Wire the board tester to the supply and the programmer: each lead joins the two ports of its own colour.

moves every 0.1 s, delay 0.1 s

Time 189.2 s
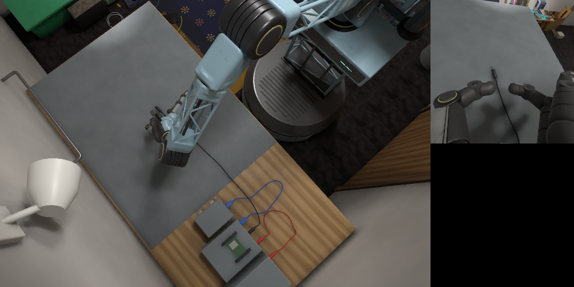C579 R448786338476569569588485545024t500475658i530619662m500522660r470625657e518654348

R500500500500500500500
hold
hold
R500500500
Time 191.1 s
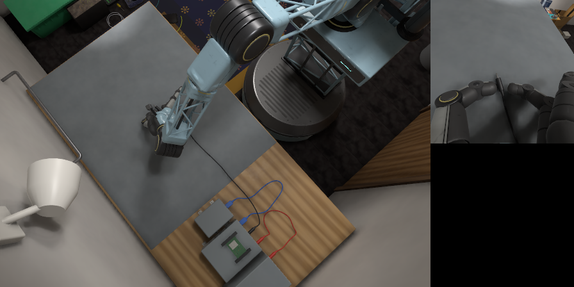C579 R441799347474569568587486548020t500477657i530622660m500521660r470625657e513662349

R500501500
R500503500
R501504500
R501505500
R500505500
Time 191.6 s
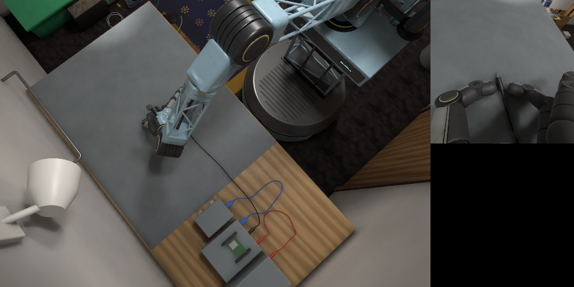C579 R441800347474569568587486547020t500477657i530622660m500521660r470625657e513663349

R499505500
R500500500t500499501
hold
Rt500498502
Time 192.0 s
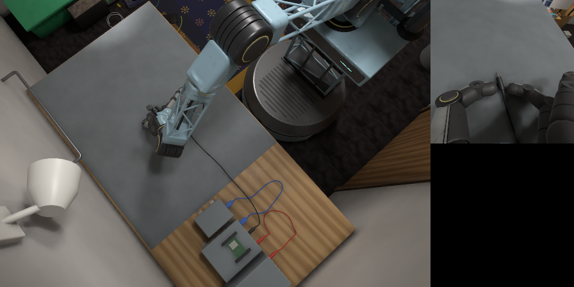C579 R441801347474569568587486547019t500478657i530622660m500521660r470625657e512663349

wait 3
Rt500502501i500503497m500498500
Rt500505501m500495500
hold
Rt500504500m500495500
Rt500504500m500495500
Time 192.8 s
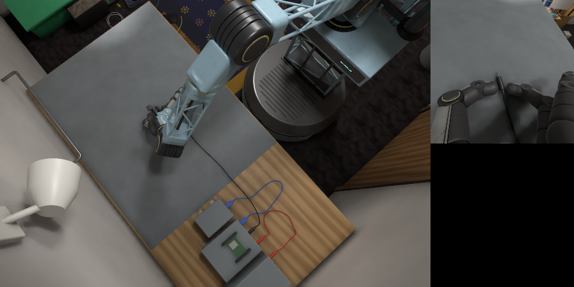C579 R441800346474569568587486548013t500481658i530621660m500517660r470625657e513663349

R500500501t500504500m500495500
Rm500495500
Rt500500499m500499499
Rt500501497i500501499m500496497r500496504
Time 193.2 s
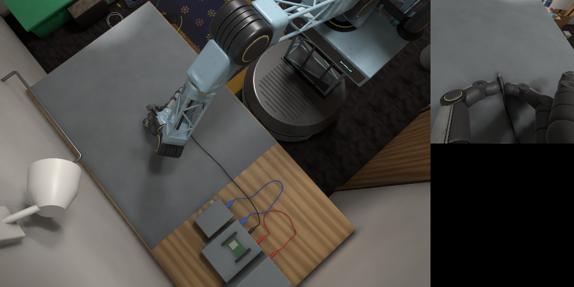C579 R441800347474569568587486548006t500483659i530621660m500513661r470625657e513663349

Rt500502497i500496503r500493506
R500501500t500502499i500495504m500497499r500493506
Rr500493505
Rr500494505
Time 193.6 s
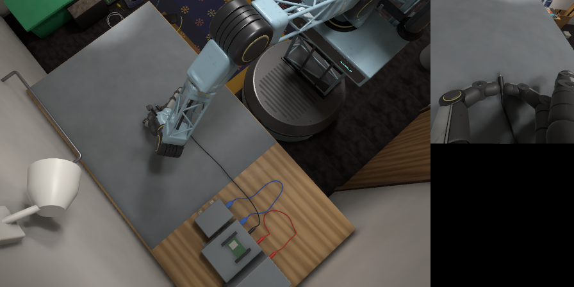C579 R441801347474569568587486548005t500483657i530614666m500512659r470620661e512663349

Rt500502499m500496498r500493505
Rt500503499i500501499r500492506
Ri500500499m500495498r500493505
Ri500499500m500495497r500492506
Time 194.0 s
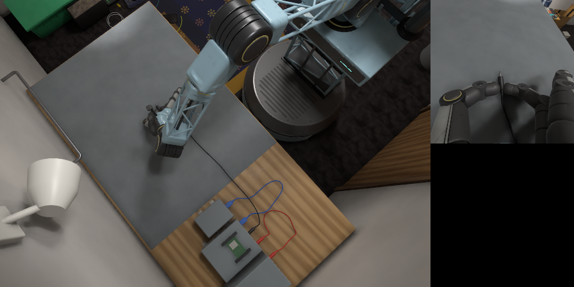C579 R441801347475569568587485547005t500484658i530611668m500512660r470618663e512663349

Ri500499500
Rt500504498i500501499m500494497
R500500500m500493497r500492506
R504496495500497501500t500509495i500508495m500486492r500494505
